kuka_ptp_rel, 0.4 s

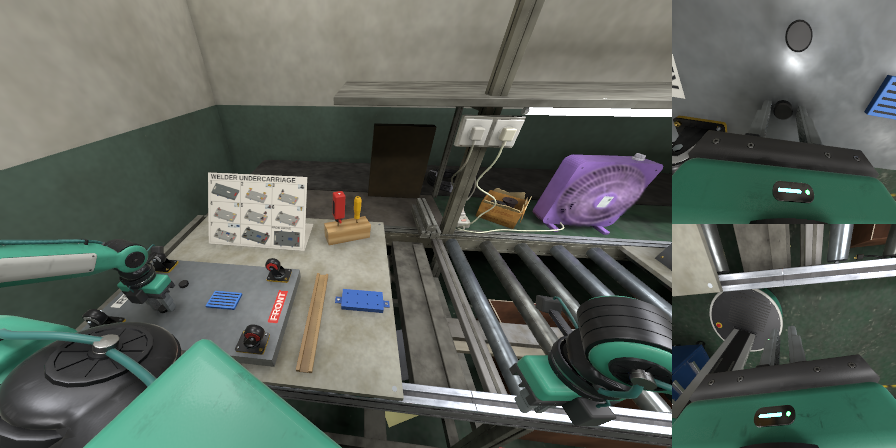R joints 95 49 -96 135 -89 86 56, 382 -180 185, 0 0 -100, 51 -86 0, 13. L joints 60 120 -99 111 92 -52 14, 187 673 55, 0 1 -100, 42 -91 -1, 38. Torso joints 612. Base. Camera 113 32 642, 69 41 -59, 51 -86 0

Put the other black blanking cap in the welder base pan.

R: PTP_REL {A1 -0.01, A2 0.03, A3 -0.01, A4 -0.04, A5 0.00, A6 -0.01, A7 -0.07}
L: PTP_REL {A1 -1.10, A2 2.72, A3 7.91, A4 4.12, A5 1.85, A6 -6.21, A7 2.09}
